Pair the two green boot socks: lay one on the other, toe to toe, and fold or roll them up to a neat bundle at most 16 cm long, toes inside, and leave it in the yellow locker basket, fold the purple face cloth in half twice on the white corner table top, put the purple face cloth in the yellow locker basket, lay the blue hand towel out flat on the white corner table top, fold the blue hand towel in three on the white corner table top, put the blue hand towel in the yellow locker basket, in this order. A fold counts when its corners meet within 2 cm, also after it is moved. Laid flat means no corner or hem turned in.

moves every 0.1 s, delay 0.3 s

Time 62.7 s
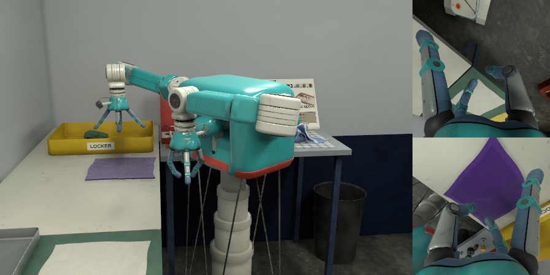C515 R416596647500600500489500599024t500481623i590500614m500519623r408500612e411552718 L486601533499600500599501511025t500519623i592500612m500481623r404500608e542549487

B501500489
B503500479
B504499471
B505498464
L499499500 B507497456
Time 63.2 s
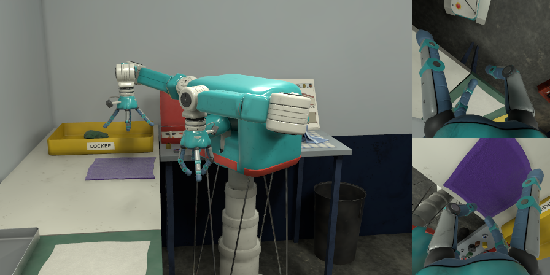C515 R421597652500600500491500600024t500481623i590500614m500519623r408500612e418552724 L490602538500600500600500510025t500519623i592500612m500481623r404500608e546549491

R500499501 B508496449
B509495444
L500499500 B509493442
B510491439
B510489435
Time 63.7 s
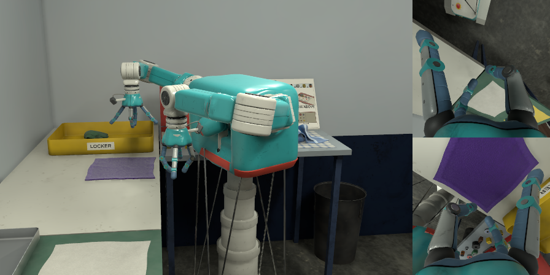C515 R425596666500600500506500600024t500481623i590500614m500519623r408500612e432552738 L475601543500600500600500494025t500519623i592500612m500481623r404500608e523549488

L500499501 B510487435
B509484437
R500499501 B509482438
B509479439
B509477439
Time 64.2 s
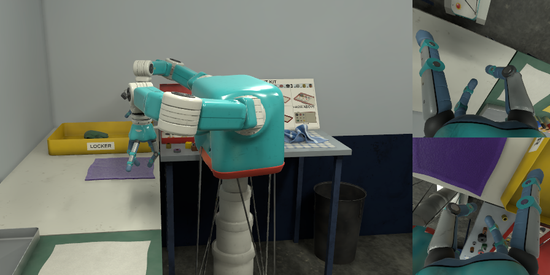C515 R434596690500600500534500594024t500481623i590500614m500519623r408500612e462551756 L448601557500600500594500467025t500519623i592500612m500481623r404500608e478549491

B510474441
B510472444
B511469447
B512467452
B512465457
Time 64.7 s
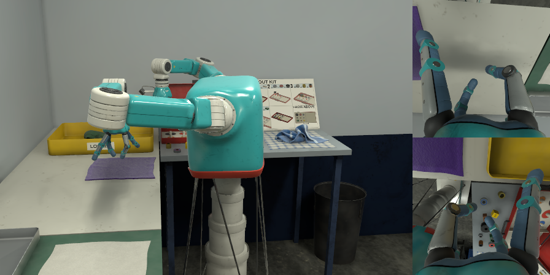C515 R451596711500600500560500580024t500481623i590500614m500519623r408500612e498551766 L425601580500600500580500440025t500519623i592500612m500481623r404500608e434549508

B512464462
R500499500 B513462469
B512460477
B510459484
R500499499 B508458493
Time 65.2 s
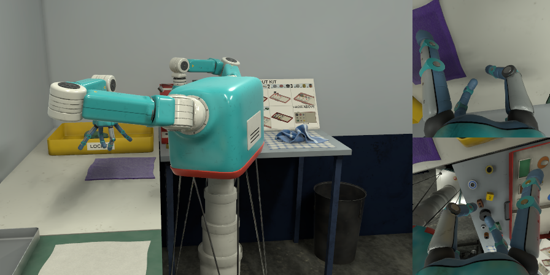C515 R470596723500600500578500562024t500481623i590500614m500519623r408500612e528551765 L411601604500600500563500422025t500519623i592500612m500481623r404500608e402549531

B506457502
B504456508
hold
hold
hold
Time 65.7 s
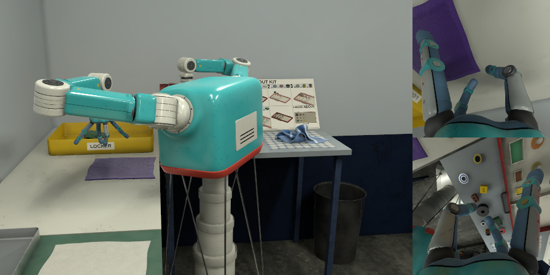C515 R476597728500600500585500553024t500481623i590500614m500519623r408500612e539552763 L405602616500600500554500416025t500519623i592500612m500481623r404500608e389549544

hold
hold
hold
R498499495 L498499501 B500500500
R497500489 L496500503500497500500
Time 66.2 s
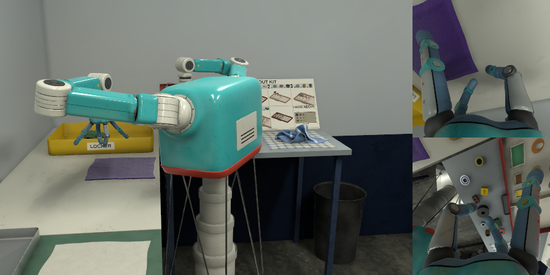C515 R475596728500600500584500555024t500481623i590500614m500519623r408500612e536552764 L406601614500600500555500417025t500519623i592500612m500481623r404500608e391549542

R495502484500498500500 L496501504500484500500
R491503480500495500500 L495502502500468500500
R487504479500494500500 L495504502500461500500
R488505479500494500500 L497504501500460500500
R490505479500494500500 L499504501500460500500e500498501
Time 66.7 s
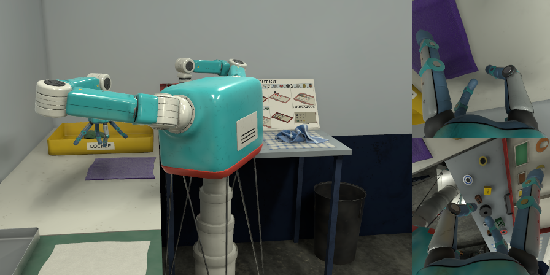C515 R474597724500600500583500555024t500481623i590500614m500519623r408500612e533554764 L405602615500600500563500422025t500519623i592500612m500481623r404500608e390550544

R491505479500494500500 L498504502500460500500e500497501
R491506480500495500500 L497504502500460501500
R490506480500495500500 L498504502500460501500
R492505479500494501500 L498504502501461500500
R494505478500494501500 L498504502501460500500
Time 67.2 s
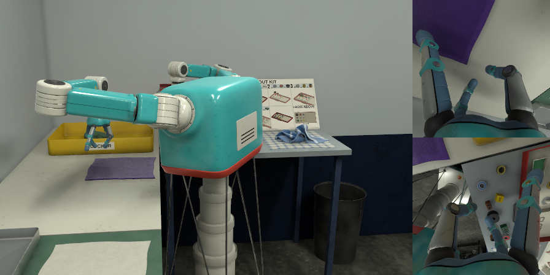C515 R467600712500600500576499565024t500481623i590500614m500519623r408500612e515560764 L402605616501600500599499485025t500519623i592500612m500481623r404500608e390549544

R495504477499494500500 L497504502500459500500
R496504476499494500500 L496503503500460500500
R496505476500495500500 L496504503500460500500e500496504
R496505476500495500500 L497504502500460501500e500496504
R497505476500494500500 L496503502500460501500
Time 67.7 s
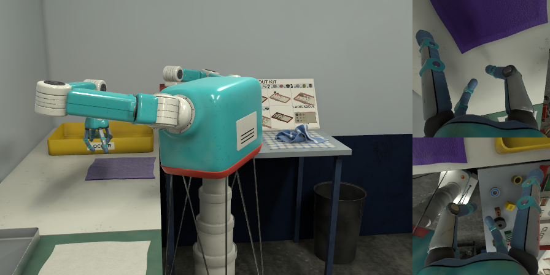C515 R462604701500600500569500573024t500481623i590500614m500519623r408500612e500565761 L400608617500600501582499557025t500519623i592500612m500481623r404500608e390550545

R497505477500494500500 L496503503500460500500
R496504476500495500500 L496504503500460500500
R496505476500495500500 L497504503500460501500
R496505476500494501500 L497503502500460501500
R495504477500494501500e479496483 L496503502501460500500
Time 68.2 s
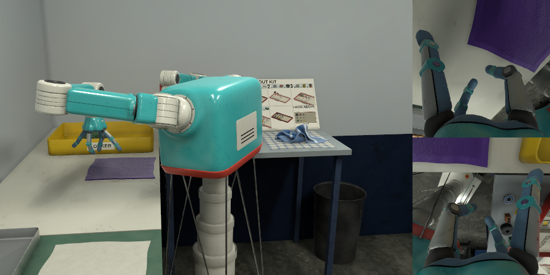C515 R460607688500600500561500580024t500481623i590500614m500519623r408500612e486568754 L398610619500600500521500598025t500519623i592500612m500481623r404500608e389549547

R494504477499494500500e481489484 L496504502501460500500
R494505477499494500500e482493484 L496504502500460500500
R494505477500494500500 L497503503500460501500
R493505477500495500500 L497503503500459501500e500497505
R493504477500495500500 L496503503500460500500
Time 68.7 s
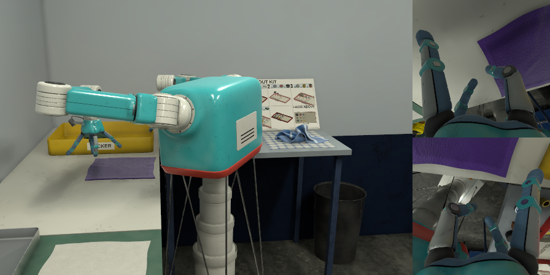C515 R457611675500600500552500585024t500481623i590500614m500519623r408500612e474567745 L395613620500600501449499586025t500519623i592500612m500481623r404500608e389551548

R493504477499494500500 L496504503500460500500
R493504477499494501500 L496503503500460500500
R493505477500494501500 L497504502500460500500
R493505476500494500500 L496504502500459501500
R492506475500495500500 L496504503500460501500
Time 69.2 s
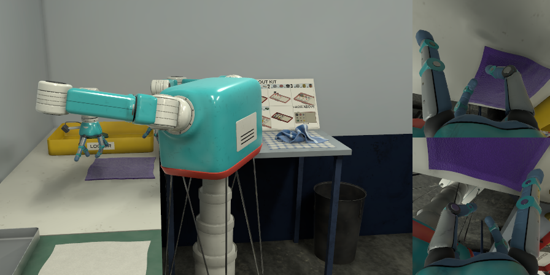C515 R453614663500600500542500591024t500481623i590500614m500519623r408500612e464569734 L393616622500600500404500528025t500519623i592500612m500481623r404500608e389550550

R491506473500495500500 L496505503500460500500
R491506471500494500500 L495505503500460500500e499501505
R491506471500494500500 L495505503500460500500e499500505
R491507471499495501500 L495505504500460501500e499501506
R491507471499495501500 L495506503500461501500e499504505
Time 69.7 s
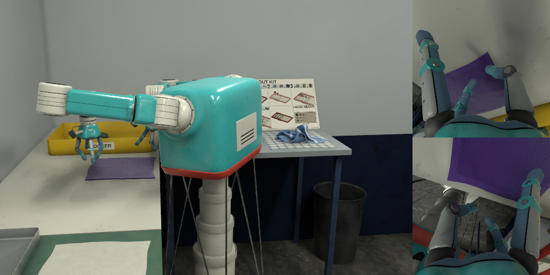C515 R448618650500600500533500595024t500481623i590500614m500519623r408500612e456571721 L390619624500600500411500455025t500519623i592500612m500481623r404500608e388552552

R491505473500495500500 L496504503500464500500e499503504
R494503480500496500500 L497502502500473500500e500501503
R498502488 L500501503500484500500e502483508
R499501494500499500500 L500501501500490500500e506463513
R499498496500499501500 L499496501501494501500e506467509
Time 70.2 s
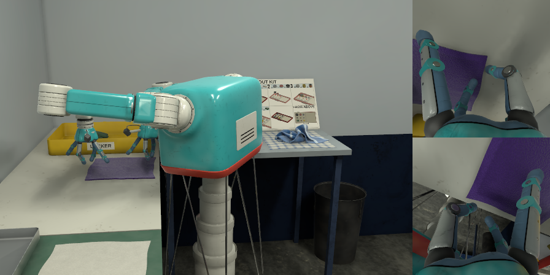C515 R443622634500600500523500597024t500481623i590500614m500519623r408500612e451572706 L387622626500600499462500407025t500519623i592500612m500481623r404500608e388553555

L500499498e503488504
Le501497502
hold
hold
R501504499 L503503499
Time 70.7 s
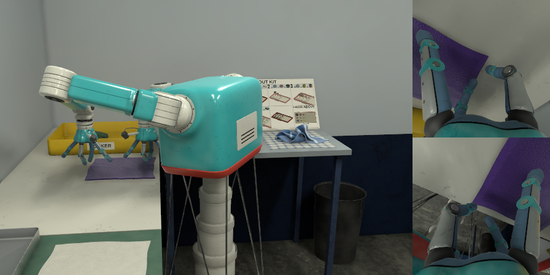C515 R442623630500600500520500598024t500481623i590500614m500519623r408500612e450572702 L387623626500600500480500402025t500519623i592500612m500481623r404500608e390542559

R501509499 L504509499e501495507
R501516499 L506516499e504485515
R501521498500499500500 L507520498e507478523
R501522498 L506521497e506485524
R501518499 L503517498e504492519
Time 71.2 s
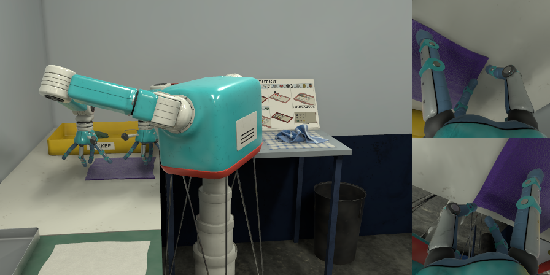C515 R442625630500600500520500598024t500481623i590500614m500519623r408500612e451573702 L387625626500600500480500402025t500519623i592500612m500481623r404500608e390541560

R501513499 L501513499e502498513
R501508499 L501507500e501500508
L501502500e500501503
R500500500 Le500500501
L500499499
